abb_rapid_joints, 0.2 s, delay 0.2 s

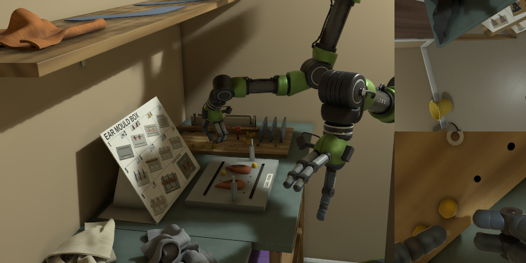R joints 15 12 79 -35 -72 -115, 546 -403 47, 0 1 -100, -28 96 1, 22, tips 0 -20 129, 12 19 131, -12 19 131. L joints 25 29 82 0 -105 0, 683 497 234, 66 30 -69, -63 -29 -72, 126, tips 0 75 145, 12 -74 147, -12 -74 147. Torso joints 718. Base. Camera 1176 1286 690, -30 -90 -31, -94 33 -5
T_ROB_R: MoveAbsJ [14.8,12.1,79.2,-34.8,-71.9,-115.4], vmax, fine, tool0;
T_ROB_R: g_MoveTo 22.1;
T_ROB_R: Set_thumb [0.0,-20.3,129.3];
T_ROB_R: Set_index [11.5,19.2,131.0];
T_ROB_R: Set_middle [-11.5,18.6,130.9];
T_ROB_L: MoveAbsJ [24.7,29.0,82.4,0.1,-105.0,0.2], vmax, fine, tool0;
T_ROB_L: g_MoveTo 126.1;
T_ROB_L: Set_thumb [0.0,75.2,145.4];
T_ROB_L: Set_index [11.5,-74.1,146.5];
T_ROB_L: Set_middle [-11.5,-74.1,146.5];
Set_torso [718.3];
Set_base [0.0,0.0,0.0];

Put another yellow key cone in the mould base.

T_ROB_R: MoveAbsJ [16.4,12.3,77.6,-35.6,-69.6,-115.9], vmax, fine, tool0;
T_ROB_R: g_MoveTo 21.8;
T_ROB_R: Set_thumb [0.0,-20.7,129.3];
T_ROB_R: Set_index [11.5,19.3,131.0];
T_ROB_R: Set_middle [-11.5,18.4,130.9];
